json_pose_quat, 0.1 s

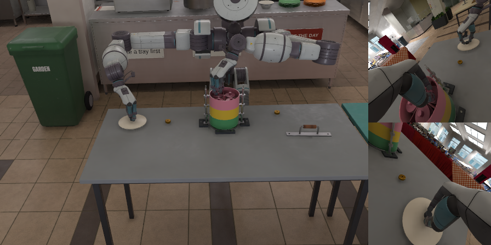R 630 -567 39, 4 2 -100, 87 50 5, 7, tips 21 39 153, 23 78 154, 9 54 83. L 624 -111 174, 4 -3 -100, -78 63 -5, 0, tips 22 -43 153, 24 -72 155, 9 -56 79. Camera 2251 -185 1001, -85 -6 -53, -4 100 -4
{"right": {"position": [0.630, -0.567, 0.039], "rotation": [0.014, 0.500, 0.865, 0.020], "gripper": 0.007, "thumb": [0.021, 0.039, 0.153], "index": [0.023, 0.078, 0.154], "middle": [0.009, 0.054, 0.083]}, "left": {"position": [0.624, -0.111, 0.174], "rotation": [0.012, -0.431, 0.902, -0.023], "gripper": 0.000, "thumb": [0.022, -0.043, 0.153], "index": [0.024, -0.072, 0.155], "middle": [0.009, -0.056, 0.079]}}

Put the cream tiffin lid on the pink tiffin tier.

{"right": {"position": [0.631, -0.566, 0.045], "rotation": [0.014, 0.500, 0.865, 0.021], "gripper": 0.000, "thumb": [0.022, 0.049, 0.150], "index": [0.025, 0.068, 0.152], "middle": [0.009, 0.054, 0.080]}, "left": {"position": [0.623, -0.111, 0.175], "thumb": [0.022, -0.046, 0.152], "index": [0.024, -0.070, 0.154], "middle": [0.009, -0.055, 0.080]}}
